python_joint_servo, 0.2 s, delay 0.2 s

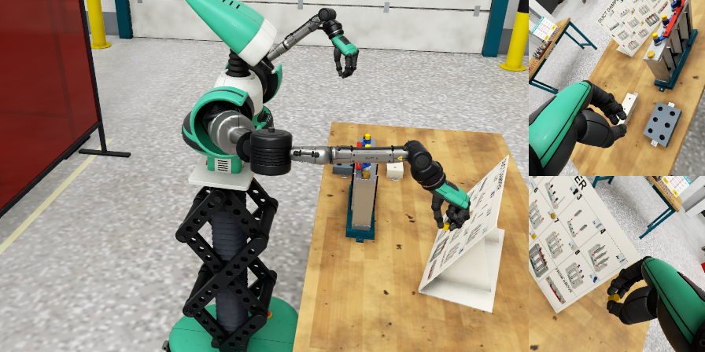R joints 113 59 -113 76 99 -52 4, 609 -373 256, -1 0 -100, 98 19 -2, 7, tips 15 37 124, 24 57 125, 6 60 125, -10 43 56, -22 42 51. L joints 146 110 -105 115 106 -96 -21, 315 429 357, -1 0 -100, -82 58 1, 4, tips 15 -38 124, 24 -56 125, 6 -57 125, -10 -41 66, -21 -39 59. Torso joints 344. Base. Camera 359 -1555 1012, -15 86 -49, 99 17 0
right.servo_j([1.975, 1.032, -1.976, 1.318, 1.729, -0.905, 0.072])
right.gripper.move(0.007)
right.move_thumb(0.015, 0.037, 0.124)
right.move_index(0.024, 0.057, 0.125)
right.move_middle(0.006, 0.060, 0.125)
right.move_ring(-0.010, 0.043, 0.056)
right.move_little(-0.022, 0.042, 0.051)
left.servo_j([2.544, 1.912, -1.841, 2.003, 1.853, -1.675, -0.366])
left.gripper.move(0.004)
left.move_thumb(0.015, -0.038, 0.124)
left.move_index(0.024, -0.056, 0.125)
left.move_middle(0.006, -0.057, 0.125)
left.move_ring(-0.010, -0.041, 0.066)
left.move_little(-0.021, -0.039, 0.059)
torso.move(0.344)
base.move(0.000, 0.000, 0.000)

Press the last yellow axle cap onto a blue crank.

right.servo_j([2.080, 1.069, -1.959, 1.563, 1.732, -0.983, 0.109])
right.gripper.move(0.000)
right.move_thumb(0.016, 0.049, 0.120)
right.move_index(0.022, 0.050, 0.123)
right.move_middle(0.006, 0.053, 0.122)
right.move_little(-0.021, 0.042, 0.051)
left.servo_j([2.545, 1.911, -1.840, 2.002, 1.854, -1.676, -0.366])
left.move_little(-0.021, -0.039, 0.060)
